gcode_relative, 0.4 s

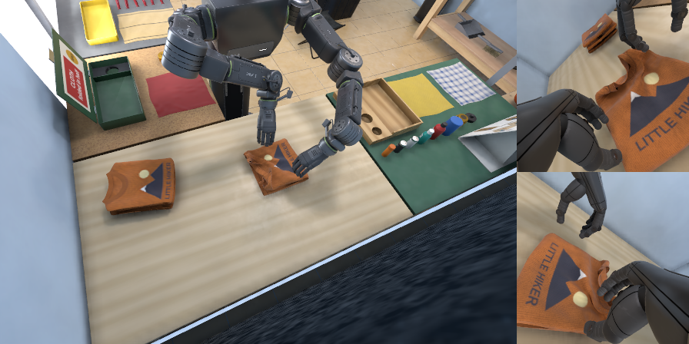R 456 -63 96, 4 -1 -100, 93 -38 4, 36, tips 12 15 104, 17 63 105, 4 64 105, -11 64 102, -23 66 92. L 608 1 85, 0 0 -100, 2 100 0, 37, tips 13 -14 104, 18 -64 105, 4 -64 105, -11 -64 102, -23 -66 92. Base. Camera 908 -373 819, -40 26 -88, 41 91 8

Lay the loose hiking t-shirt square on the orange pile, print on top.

T1 G91 G1 X1.5 Y34.6 Z-9.9 A0.5 B0.6 C-10.9 S36.1
T2 G91 G1 X-0.2 Y9.2 Z-7.8 A-0.1 B0.0 C-0.9 S36.9
